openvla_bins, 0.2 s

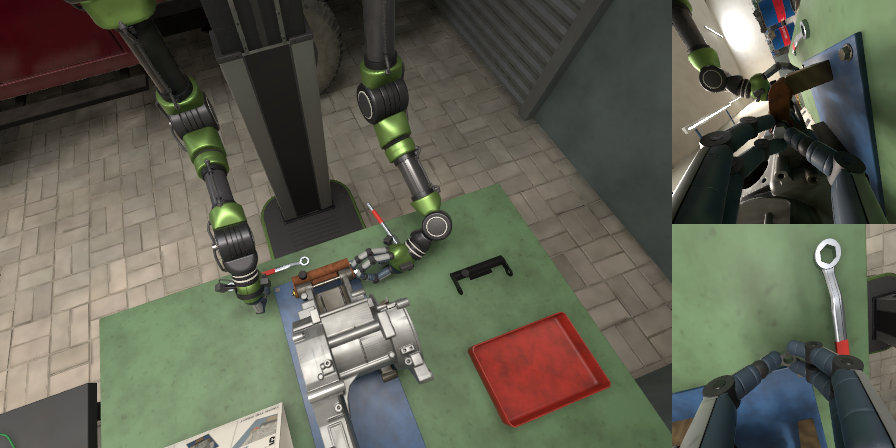R -198 197 883, 6 43 90, -15 -89 44, 6, tips 0 -11 144, 12 12 146, -12 12 147. L 60 126 846, -94 31 -10, 19 77 61, 2, tips 0 9 142, 12 -18 148, -12 -3 143. Base. Camera 1682, -5 -44 -90

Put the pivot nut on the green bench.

128 131 134 128 128 128 0 128 128 128 128 128 128 128 128 128 128 128 128 128 128 128 0 128 128 128 128 128 128 128 128 128 128 128 128
